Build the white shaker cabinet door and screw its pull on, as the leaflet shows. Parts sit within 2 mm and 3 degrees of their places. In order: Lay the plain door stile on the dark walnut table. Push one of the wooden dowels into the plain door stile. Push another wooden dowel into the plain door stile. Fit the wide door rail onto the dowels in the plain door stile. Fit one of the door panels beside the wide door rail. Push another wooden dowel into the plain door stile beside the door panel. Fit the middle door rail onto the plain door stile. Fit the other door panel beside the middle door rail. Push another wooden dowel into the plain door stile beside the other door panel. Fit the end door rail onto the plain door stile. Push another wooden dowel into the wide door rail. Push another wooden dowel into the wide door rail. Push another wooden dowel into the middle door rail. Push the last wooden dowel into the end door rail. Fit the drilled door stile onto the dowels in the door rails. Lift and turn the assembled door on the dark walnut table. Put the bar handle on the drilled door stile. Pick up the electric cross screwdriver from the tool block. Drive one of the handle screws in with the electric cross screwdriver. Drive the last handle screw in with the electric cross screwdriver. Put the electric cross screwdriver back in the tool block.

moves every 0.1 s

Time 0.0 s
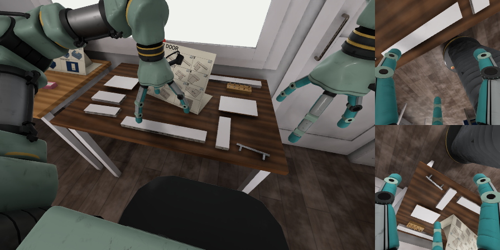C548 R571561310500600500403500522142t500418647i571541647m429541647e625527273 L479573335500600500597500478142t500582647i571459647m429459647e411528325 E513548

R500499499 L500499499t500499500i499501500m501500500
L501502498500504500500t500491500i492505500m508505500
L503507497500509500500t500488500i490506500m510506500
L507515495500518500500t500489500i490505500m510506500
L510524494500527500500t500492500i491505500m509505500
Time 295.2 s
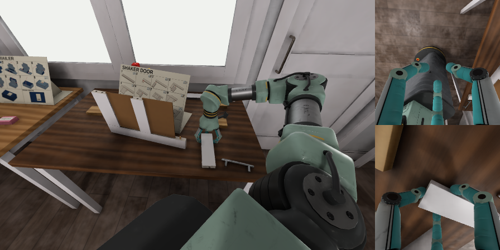C542 R524630370500600500494500400055t500468645i533517646m467517646e587552344 L393552255501600501452500588041t500529646i525486646m475486646e373516191 E460542

R495455491497505503500e505489496 L513506525512528490500
R486449478493513507500e506488495 L515507531516533489500
R476450464488521511500t500513496i469491488 L516507533519536488500
R469455453483527514500 L516508534521536489500
R466457448480530514500 L517508535523536490500
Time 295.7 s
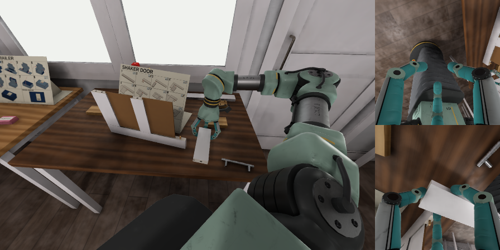C542 R518613361489599491476489404055t500469645i533518646m467518646e590548342 L399554268519597516491485599046t500531646i527484646m473485646e370524196 E460542

R464459446478530513500 L517508535524535492500
R464460446477530512500 L517508535526535493500
R464461446475529511500t500511496i470491488m530491488 L517508535527534495500
R466462448475527510500 L517509535529533496500
R471467455477523508500 L517509534530531497500
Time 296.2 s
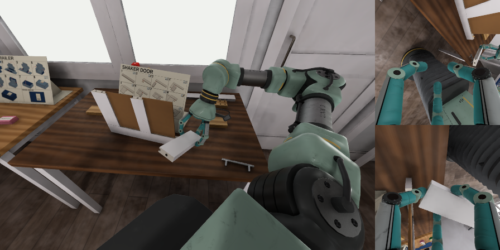C542 R505599342469591474448460425055t500469645i533518646m467518646e592548341 L406557281537587532530456585046t500531646i527485646m473485646e367536201 E460542

R477474465481518506500 L516508533530528498500
R486484478487511504500i469491488 L514507527526523499500
R492491488 L511505521521517499500
L507503513513511499500
R499498498499501501500t500510497i469492488m531491488
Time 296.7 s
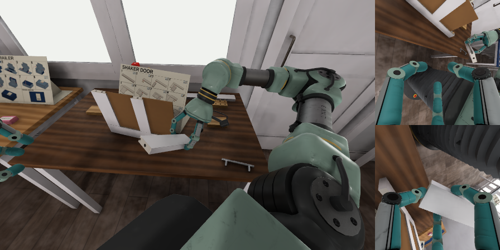C542 R497591331457582463438443446055t500469645i533518646m467518646e592548341 L412560294553572545553430549046t500531646i527485646m473485646e366547205 E460542

hold
L501499499501500500500
R501498499
hold
Rt500509497m531492488
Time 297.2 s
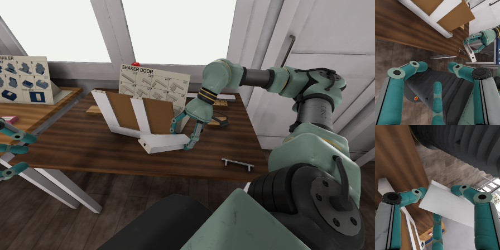C542 R497591331457582463438443446055t500469645i533519646m467518646e592548341 L413560294554571546554429546046t500531646i527485646m473485646e366548205 E460542

B500498497
B499492487
Rt500508498i468493488m531492488 B498484471
B497475456
B497467443
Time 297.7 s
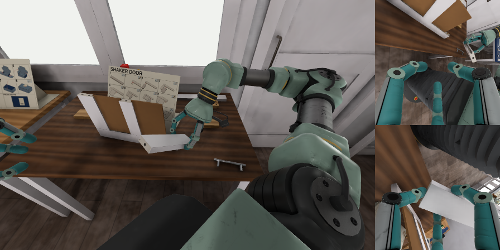C542 R498591331457582463438443446055t500468645i533519646m468518646e594548342 L413560295554570546553429546046t500531646i527485646m473485646e367548206 E460542

R504500501499500501500m532493488 B496461434
Rt500507498 B495458426
B494456423
Ri468494488 B493456423
B494458427
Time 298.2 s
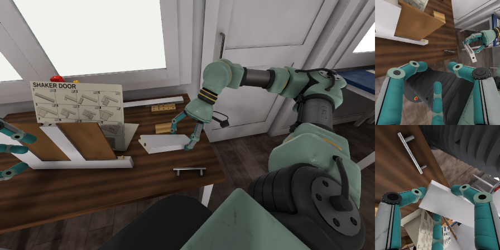C542 R498591330456582462438443447055t500468645i533519646m468518646e593548340 L413560294554571546553429546046t500531646i527485646m473485646e366548204 E460542

B495462433
B496467443
Rm532494488 B497474456
B498483470
B499493486
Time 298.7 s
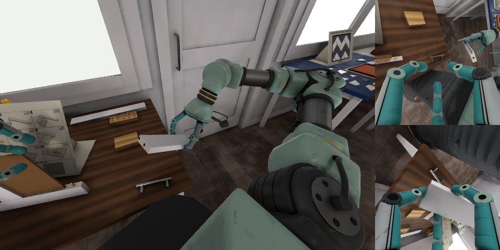C542 R497591330456582462438442447055t500468645i533519646m468519646e592548339 L412560294554571546554429546046t500531646i527485646m473485646e365548205 E460542

hold
hold
hold
hold
R503499501
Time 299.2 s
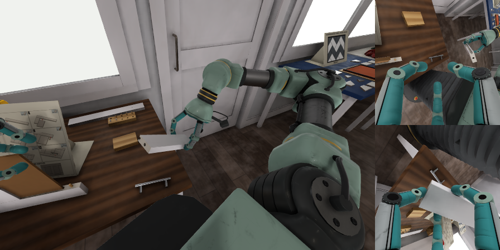C542 R497591331456582463438443447055t500469645i533519646m468519646e593548341 L413560295554570546553429546046t500531646i527485646m473485646e366548205 E460542

hold
hold
Rt500506499
hold
Rt500506498
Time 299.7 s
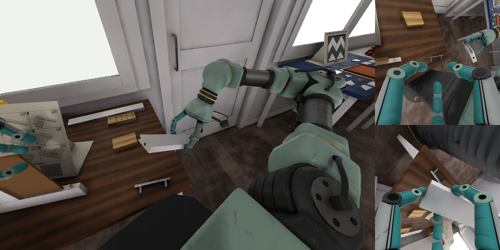C542 R497591331456582463438443447055t500468645i533519646m468519646e592548341 L413560294554571546553429546046t500531646i527485646m473485646e366548205 E460542

hold
hold
R490498496499500501500 L503499499500501500500
R478498494499500502500 L504498500
R459498490498500503500 L505498500
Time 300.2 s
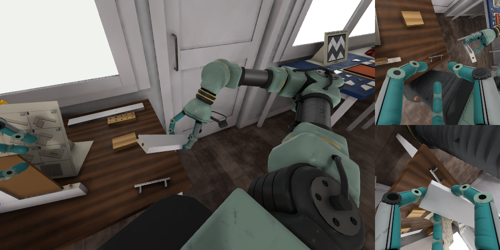C542 R496591330456582462438442447055t500468645i533519646m468519646e590548342 L413560295554571546554429546046t500531646i527485646m473485646e366548205 E460542

R445498487497500504500 L503499500500501500500
R433498483496500504500 L501499499
R427498481496501505500
R424497480496501506500e431493526
R424497481496501506500e429495522
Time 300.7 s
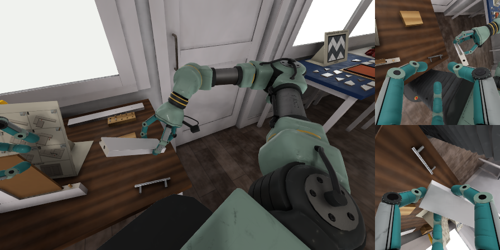C542 R470591324452577459441437450055t500468645i533519646m468519646e569544352 L414560295554571545554429545046t500531646i527485646m473485646e366547206 E460542

R426497481495501506500e428498517
R429497482496501506500e430500512
R440498485496501505500
R453498488
R472498493
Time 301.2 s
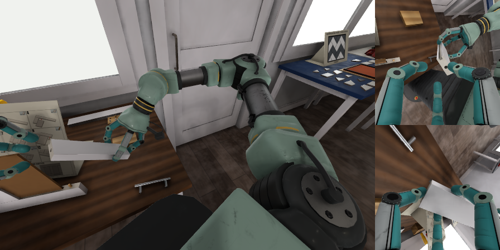C542 R444590318447572455445431454055t500468645i533519646m468519646e545543357 L414560295554571545554429545046t500531646i527485646m473485646e366547206 E460542

R486498496499500502500
hold
R500498499t500506499
hold
hold
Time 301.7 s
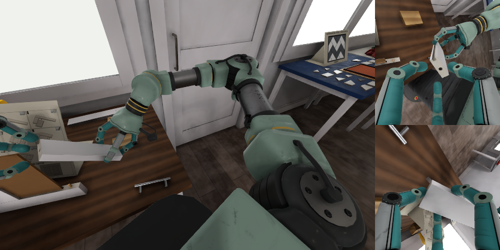C542 R440589317446571454446429454055t500468645i533519646m468519646e541543357 L414560295554571545554429545046t500531646i527485646m473485646e366547206 E460542

L504504501501499500500
L507509503502498500500
L512514506
L514517508502499500500
L514516508
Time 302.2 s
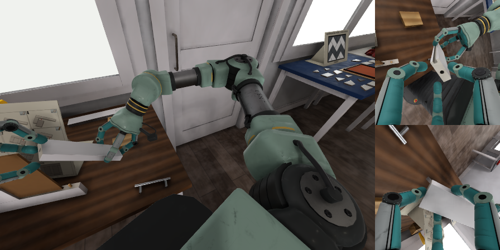C542 R440589317446571454446429454055t500468646i533519646m468519646e541543357 L416563296554570547553428545046t500531646i527485646m473485646e366550207 E460542

L511513507
L507507504501500500500
L504503502
hold
hold
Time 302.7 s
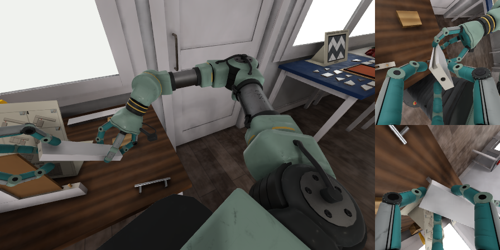C542 R440589317446571454446429455055t500468646i533519646m468519646e541543357 L419567298554569548553428544046t500531646i527485646m473485646e366552208 E460542

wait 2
Lt500497500i497502500m503501500
Lt500496500i496502500m504502500
Lt500496500i496502500
Lt500496500i496502500m504502500
Lt500496500i496502500m504502500
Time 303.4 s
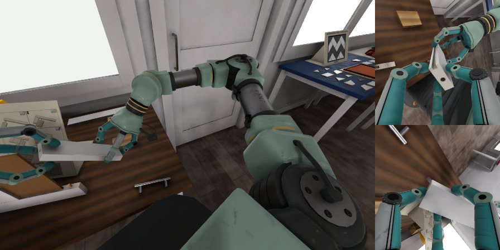C542 R440589317446571454446429454055t500468645i533519646m468519646e541543357 L419567299554569548553428544036t500526646i522487647m477487646e366552208 E460542

Lt500496500i496503500
Lt500496500i496503500m504502500
Lt500501500i496503500m504502500
Li496502500m504502500
Li495502500m504502500
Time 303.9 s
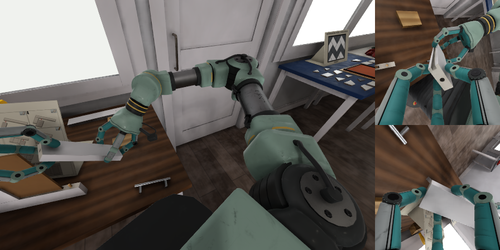C542 R440590317446571454446429454055t500468645i533519646m468519646e541543357 L419567299554569548553428544027t500525647i516491647m483490646e366552208 E460542

Li495502500m504502500
Li495503500m504502500
Li495503500m504503500
Li495503500m504503500
Li495504499m504503500
